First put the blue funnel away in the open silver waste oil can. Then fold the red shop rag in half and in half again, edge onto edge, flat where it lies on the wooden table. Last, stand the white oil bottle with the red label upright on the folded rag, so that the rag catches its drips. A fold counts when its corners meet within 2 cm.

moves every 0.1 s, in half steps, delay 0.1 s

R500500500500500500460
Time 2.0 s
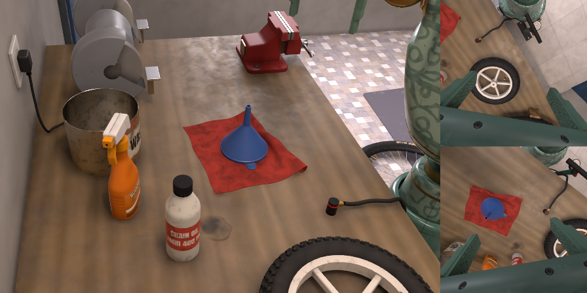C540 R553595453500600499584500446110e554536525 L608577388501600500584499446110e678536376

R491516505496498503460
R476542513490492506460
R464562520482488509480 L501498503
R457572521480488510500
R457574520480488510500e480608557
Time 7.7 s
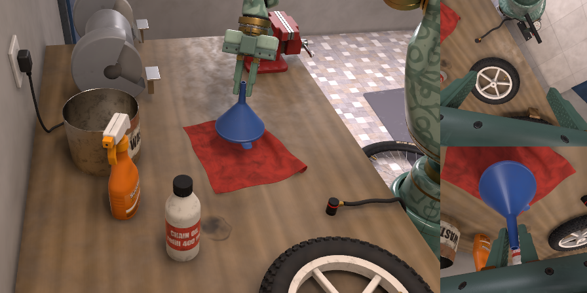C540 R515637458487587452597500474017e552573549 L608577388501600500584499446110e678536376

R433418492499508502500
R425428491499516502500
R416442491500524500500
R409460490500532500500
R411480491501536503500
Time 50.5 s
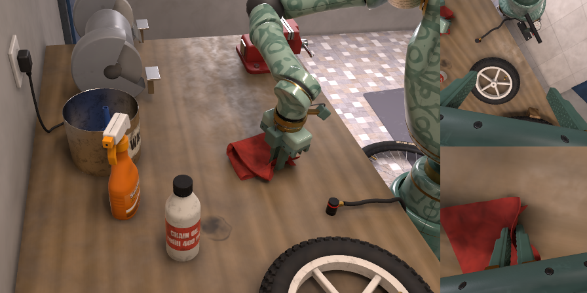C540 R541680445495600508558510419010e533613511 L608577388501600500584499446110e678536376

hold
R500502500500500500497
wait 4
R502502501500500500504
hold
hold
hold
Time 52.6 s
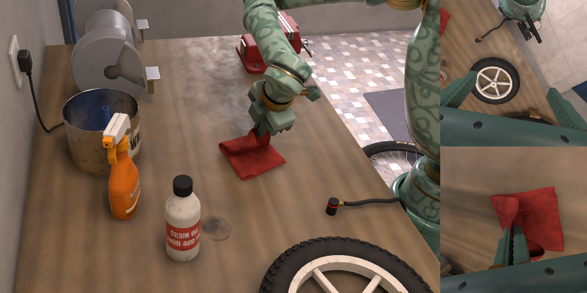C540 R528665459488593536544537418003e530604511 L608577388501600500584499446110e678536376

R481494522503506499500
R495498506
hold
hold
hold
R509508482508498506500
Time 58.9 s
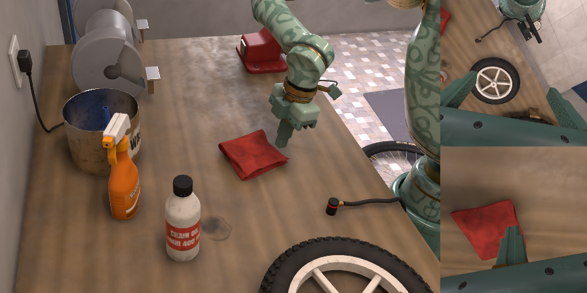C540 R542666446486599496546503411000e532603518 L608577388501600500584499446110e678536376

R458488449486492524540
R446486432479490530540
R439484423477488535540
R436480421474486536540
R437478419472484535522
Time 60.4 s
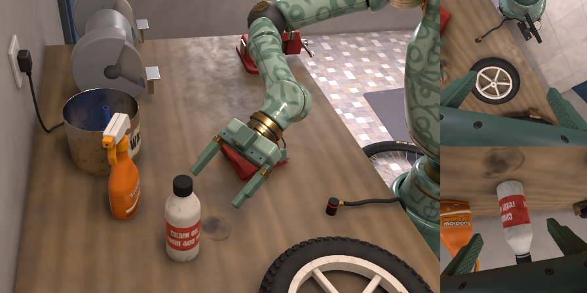C540 R504654398437550440569500428101e534619503 L608577388501600500584499446110e678536376

R484510483
R465522466
R459524456
R457522455
R458516458
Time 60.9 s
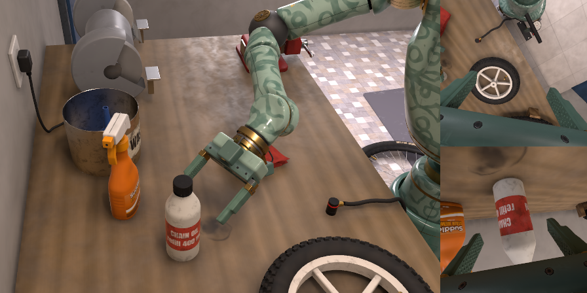C540 R495659390437550441569500428101e535622494 L608577388501600500584499446110e678536376

R459510461
R463506462e504498455
R467504467e502496459
R480502482e500498476
R494500495e502500492
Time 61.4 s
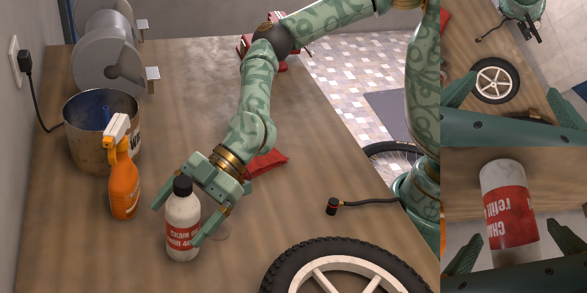C540 R485661381437550441569500428101e536623483 L608577388501600500584499446110e678536376

R502498501499500502500e501500498
R502498501
hold
hold
hold
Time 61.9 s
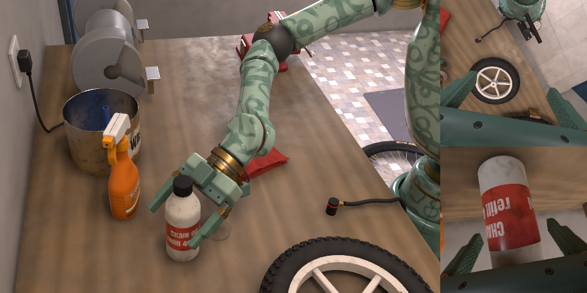C540 R485661381437550440569500428101e536623483 L608577388501600500584499446110e678536376

R502498501500500500494
hold
R500500500500500500494
hold
R502498501500500500494
hold
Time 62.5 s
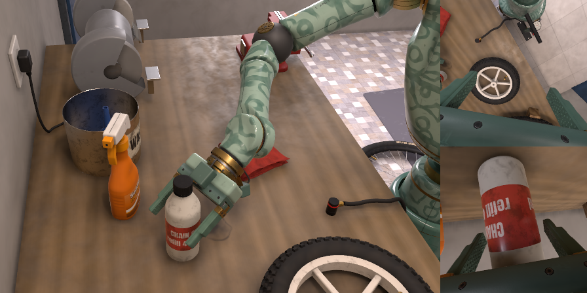C540 R486661381437550440569500428084e536623483 L608577388501600500584499446110e678536376

R499498502500502500494
hold
R502500501500500500494
hold
R500498500500500500494
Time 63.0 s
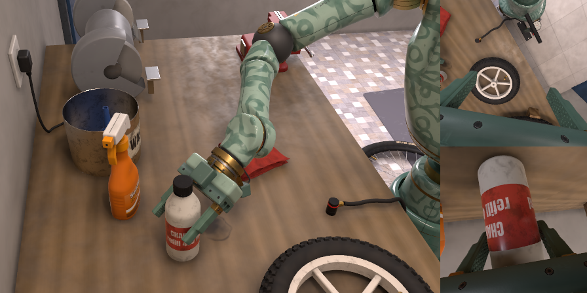C540 R486661381437550441569500427072e536623483 L608577388501600500584499446110e678536376

R500498500
R502498501500500500494
hold
R499500502498500499494
hold
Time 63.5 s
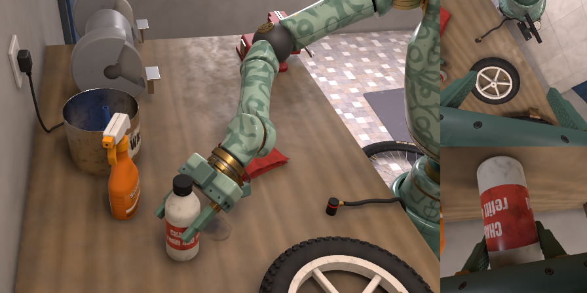C540 R486661381437550441569500427061e536623483 L608577388501600500584499446110e678536376

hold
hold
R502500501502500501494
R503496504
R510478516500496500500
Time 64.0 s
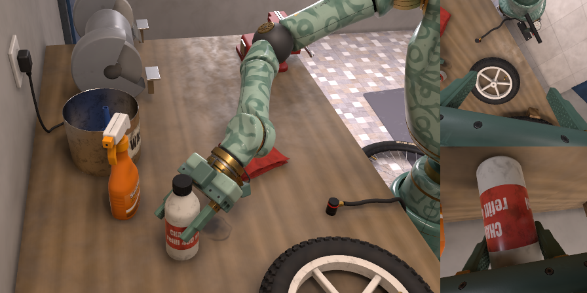C540 R486661381437550441568500427060e536623483 L608577388501600500584499446110e678536376

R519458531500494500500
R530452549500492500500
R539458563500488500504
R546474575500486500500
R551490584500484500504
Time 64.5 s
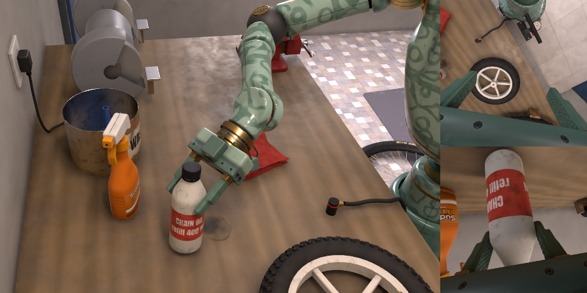C540 R493652393441550436574500433062e532615502 L608577388501600500584499446110e678536376

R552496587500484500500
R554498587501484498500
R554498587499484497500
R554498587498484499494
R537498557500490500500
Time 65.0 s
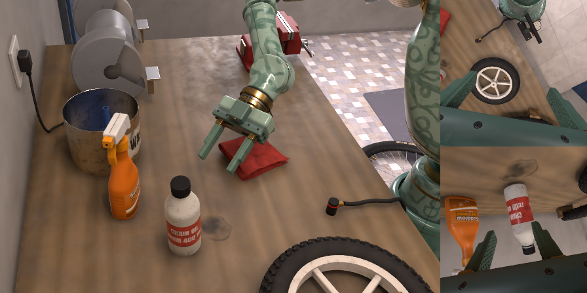C540 R507651416451550428583500444056e534597526 L608577388501600500584499446110e678536376

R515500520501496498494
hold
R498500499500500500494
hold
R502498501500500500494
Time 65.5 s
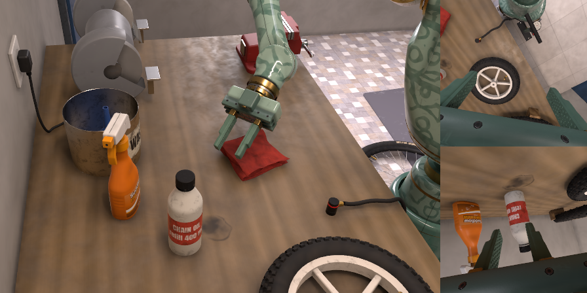C540 R510651421454550427585500447038e535595528 L608577388501600500584499446110e678536376

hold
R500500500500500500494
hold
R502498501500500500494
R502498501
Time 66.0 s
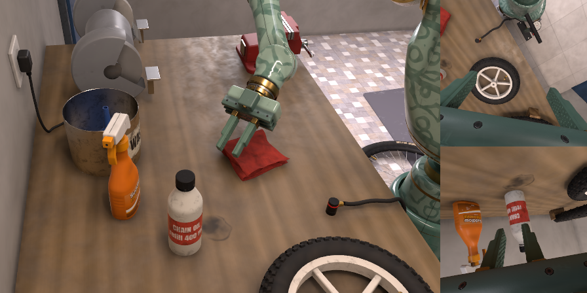C540 R510651421454550427585500447020e535595528 L608577388501600500584499446110e678536376

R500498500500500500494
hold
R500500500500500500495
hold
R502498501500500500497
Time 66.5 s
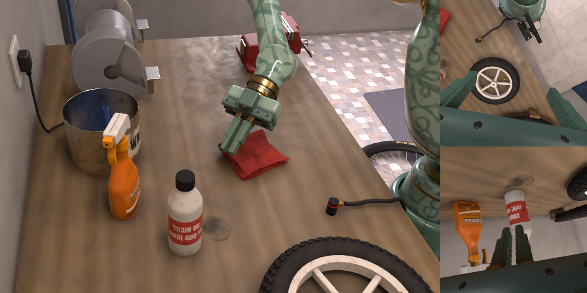C540 R510651421454550427585500447008e535595528 L608577388501600500584499446110e678536376

hold
R499500497500500500540
R487508476500500500540
R474514452500500500540
R467518438500500500540
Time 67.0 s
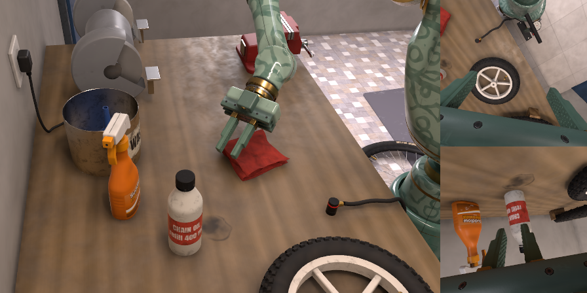C540 R508652418454550427585500447048e534601524 L608577388501600500584499446110e678536376

R465518435500500500540
R463518434499500502523
R463518434
R466516437
R466514442
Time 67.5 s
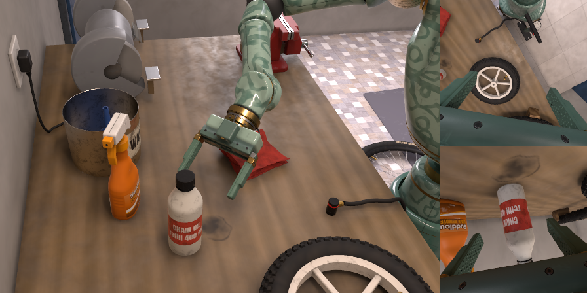C540 R498658399454550427585500447101e533615508 L608577388501600500584499446110e678536376

R466512446
R469508450
R471508453
R475506459e500500449
R485502475
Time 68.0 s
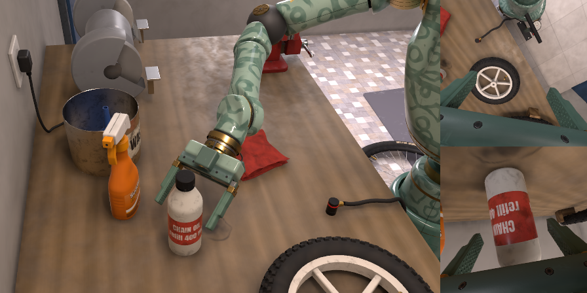C540 R489661385454550427585500447101e533618492 L608577388501600500584499446110e678536376

hold
hold
hold
R500500500500500500494
hold
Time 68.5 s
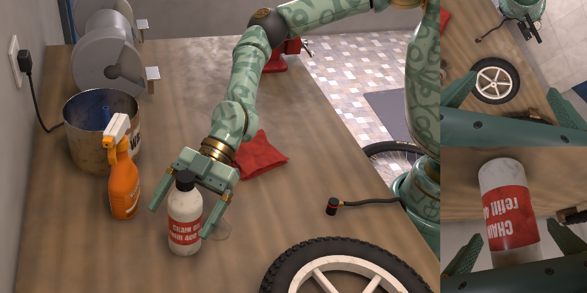C540 R488661383454550427584500446098e533618491 L608577388501600500584499446110e678536376

R500498500500500500494
hold
R501498503500500500494
hold
R500500500500500500494
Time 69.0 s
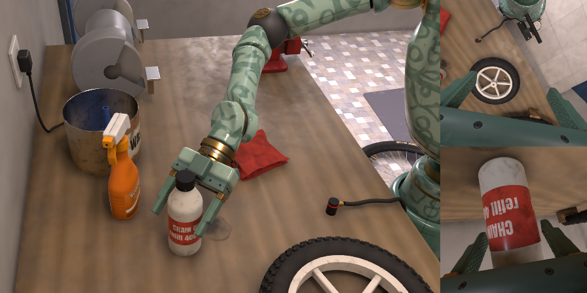C540 R488661383454550427584500447083e533618491 L608577388501600500584499446110e678536376

hold
R502498501500500500494
hold
R500498500500500500494
hold
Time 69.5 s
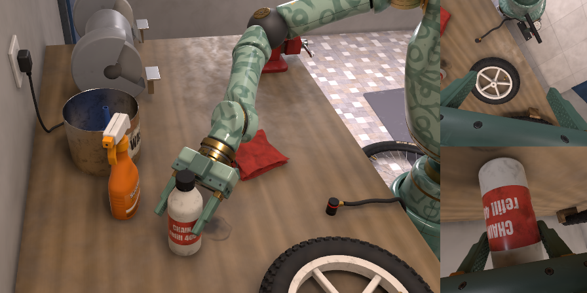C540 R488661383454550427584500446065e533618491 L608577388501600500584499446110e678536376

R500500500500500500494
hold
R502500501500500500494
hold
hold
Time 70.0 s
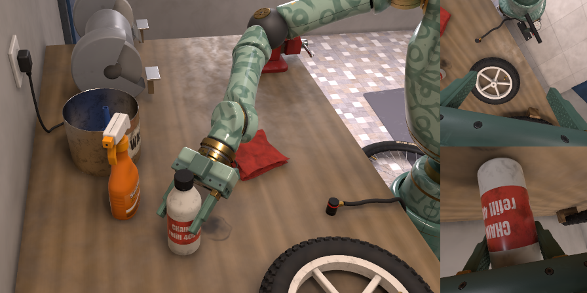C540 R488661383454550427584500446059e533618491 L608577388501600500584499446110e678536376

hold
R511476519500500500494
R521454539500498500500
R533448557500496500500
R543458573500494500500
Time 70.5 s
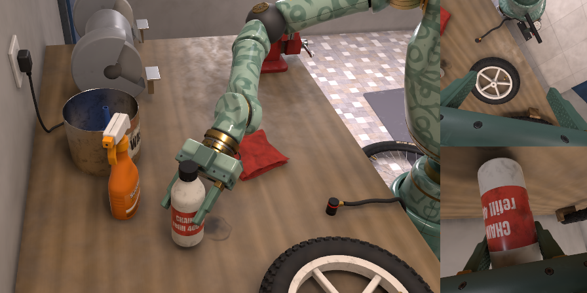C540 R491655388454550427585500447058e532614501 L608577388501600500584499446110e678536376

R548474585500494500500
R552488591500492500500
R555494595498492499500
R556496597498492499500
R557496595500492500500
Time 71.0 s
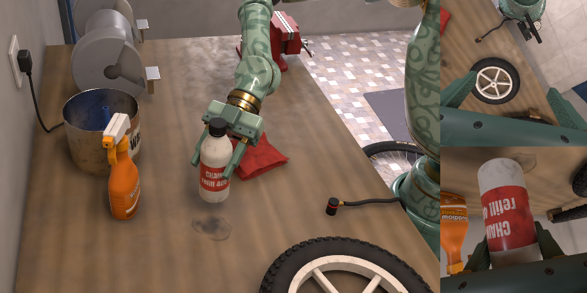C540 R505651413459550424588500452058e534598525 L608577388501600500584499446110e678536376

R557496594500492500500
R557496594500492500500e524404547
R557496595500492500500
R554498592500494500500
R551506584501494498500
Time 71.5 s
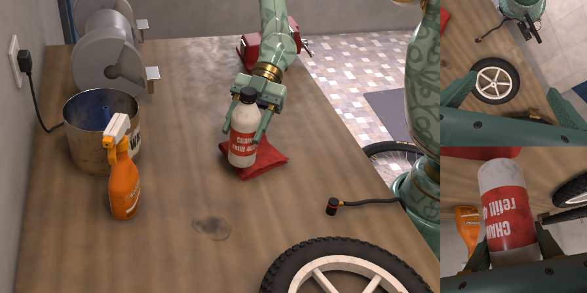C540 R520651438464550421591500459058e541575538 L608577388501600500584499446110e678536376

R533522556
R516536527500498500500
R505540509500498500500
R501532503
R501518503
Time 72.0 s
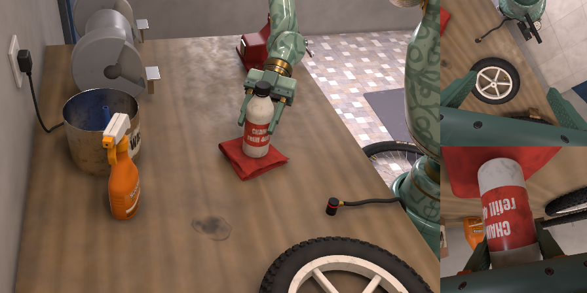C540 R526659448467550420592500462058e542577539 L608577388501600500584499446110e678536376

hold
hold
hold
hold
R502500501500500500540
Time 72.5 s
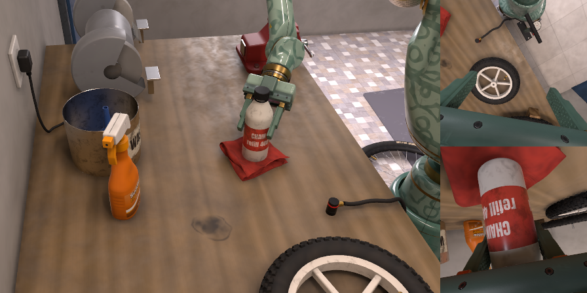C540 R526660449467550420592500462058e542577539 L608577388501600500584499446110e678536376

R502500501500500500540
R500500500500500500540
R500498500
hold
hold
